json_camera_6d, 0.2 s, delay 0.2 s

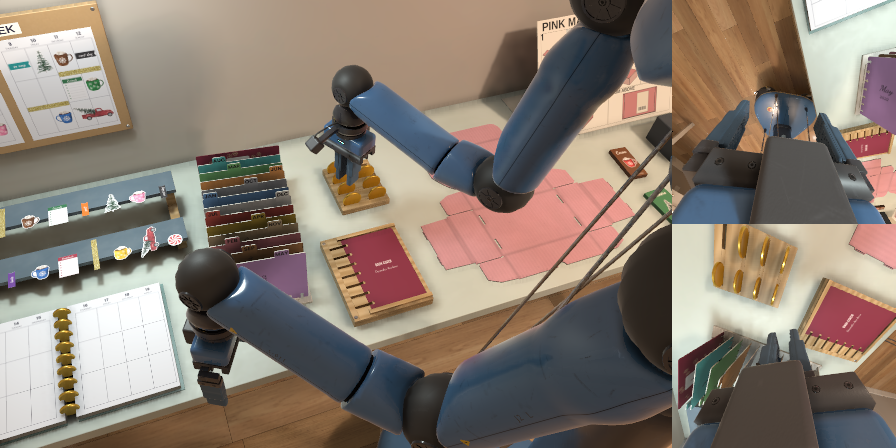R 23 -103 1249, -3 65 76, 77 50 -40, 18. L -161 210 891, -3 64 77, 17 -75 64, 94. Base. Camera 1035, 3 -64 -77
{"right": {"position": [0.023, -0.103, 1.249], "rotation": [0.638, -0.575, 0.512, 0.769, 0.502, -0.395], "gripper": 0.018}, "left": {"position": [-0.161, 0.210, 0.891], "rotation": [-0.986, -0.147, 0.083, 0.166, -0.751, 0.639], "gripper": 0.094}, "base": [0.000, 0.000, 0.000]}

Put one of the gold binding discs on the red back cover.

{"right": {"position": [0.033, -0.107, 1.280], "rotation": [0.840, -0.399, 0.368, 0.542, 0.657, -0.524], "gripper": 0.018}, "left": {"position": [-0.161, 0.210, 0.892], "rotation": [-0.986, -0.147, 0.083, 0.166, -0.751, 0.639], "gripper": 0.094}, "base": [0.000, 0.000, 0.000]}
